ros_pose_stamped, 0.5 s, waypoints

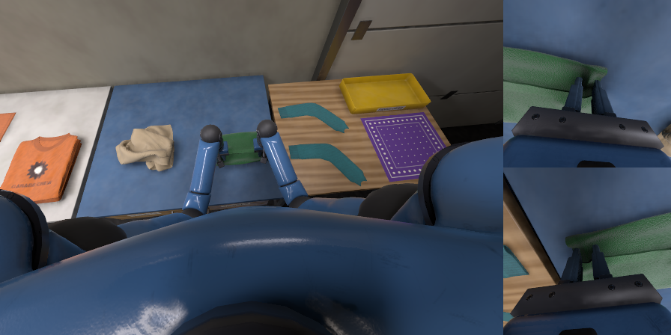R 471 -103 821, 7 0 -100, 0 100 0, 22. L 470 106 820, 7 0 -100, -1 100 0, 21. Base. Head -6 67. Camera 87 -6 1570, 38 -4 -92, -11 -99 0
right_pose: {position: {x: 0.4711, y: -0.1029, z: 0.8208}, orientation: {x: -0.002, y: 0.999, z: -0.001, w: 0.037}}
right_gripper: {position: 0.0215}
left_pose: {position: {x: 0.4695, y: 0.1060, z: 0.8203}, orientation: {x: -0.004, y: 0.999, z: 0.001, w: 0.035}}
left_gripper: {position: 0.0212}
base: {forward: 0.0000, left: 0.0000, turn_left: 0.000}
head: {pan: -0.106, tilt: 1.174}

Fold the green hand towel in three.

right_pose: {position: {x: 0.4716, y: -0.0979, z: 0.8196}, orientation: {x: -0.001, y: 0.999, z: -0.001, w: 0.038}}
right_gripper: {position: 0.0109}
left_pose: {position: {x: 0.4700, y: 0.1006, z: 0.8199}, orientation: {x: -0.004, y: 0.999, z: -0.002, w: 0.035}}
left_gripper: {position: 0.0120}
base: {forward: 0.0001, left: 0.0000, turn_left: 0.000}
